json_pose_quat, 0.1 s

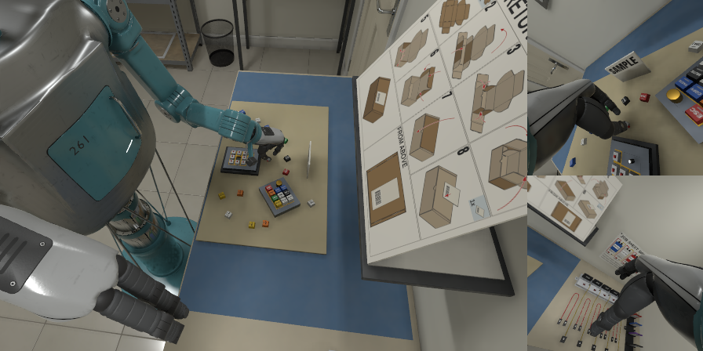R 472 -287 529, 0 0 -100, 100 0 0, 96, tips 15 -12 123, 21 106 124, 4 106 125. L 435 256 56, -8 8 -99, -65 -76 -1, 8, tips 15 -30 124, 16 -63 126, 6 -44 74. Base. Camera 628 -307 818, -20 52 -83, 95 32 -3
{"right": {"position": [0.472, -0.287, 0.529], "rotation": [0.001, -0.707, -0.707, 0.000], "gripper": 0.096, "thumb": [0.015, -0.012, 0.123], "index": [0.021, 0.106, 0.124], "middle": [0.004, 0.106, 0.125]}, "left": {"position": [0.435, 0.256, 0.056], "rotation": [0.023, -0.936, 0.346, 0.054], "gripper": 0.008, "thumb": [0.015, -0.030, 0.124], "index": [0.016, -0.063, 0.126], "middle": [0.006, -0.044, 0.074]}, "base": [0.000, 0.000, 0.000]}

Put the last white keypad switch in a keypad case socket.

{"left": {"position": [0.432, 0.256, 0.056], "rotation": [0.067, -0.847, 0.516, 0.113], "gripper": 0.012, "thumb": [0.015, -0.028, 0.124], "index": [0.016, -0.066, 0.126], "middle": [0.006, -0.044, 0.075]}}
